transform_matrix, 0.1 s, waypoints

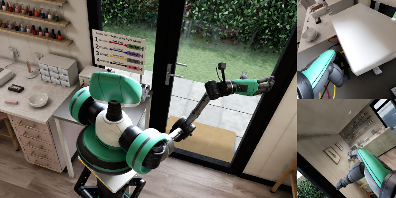R 486 -396 705, 100 0 -5, 1 -98 22, 96, tips 15 -12 123, 21 106 124, 4 106 125, -13 107 122, -28 104 102. L 453 644 34, 35 -2 -94, 40 -90 17, 2, tips 15 -35 105, 18 -59 108, 7 -46 62, -10 -43 56, -22 -42 51. Base. Camera -504 -615 1294, 59 48 -65, 67 -74 6
right matrix: 0.048 0.012 0.999 0.486 0.219 -0.976 0.002 -0.396 0.975 0.219 -0.049 0.705; gripper: 0.096; thumb: 0.015 -0.012 0.123; index: 0.021 0.106 0.124; middle: 0.004 0.106 0.125; ring: -0.013 0.107 0.122; little: -0.028 0.104 0.102
left matrix: 0.847 0.399 0.352 0.453 0.432 -0.902 -0.018 0.644 0.310 0.168 -0.936 0.034; gripper: 0.002; thumb: 0.015 -0.035 0.105; index: 0.018 -0.059 0.108; middle: 0.007 -0.046 0.062; ring: -0.010 -0.043 0.056; little: -0.022 -0.042 0.051
base: 0.000 0.000 0.000

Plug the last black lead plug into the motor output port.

right matrix: 0.048 0.010 0.999 0.486 0.219 -0.976 -0.001 -0.396 0.975 0.219 -0.049 0.705
left matrix: 0.844 0.405 0.351 0.453 0.439 -0.898 -0.021 0.645 0.307 0.172 -0.936 0.033; gripper: 0.004; thumb: 0.015 -0.033 0.106; index: 0.018 -0.060 0.107; middle: 0.007 -0.046 0.063; ring: -0.010 -0.044 0.056; little: -0.021 -0.042 0.051
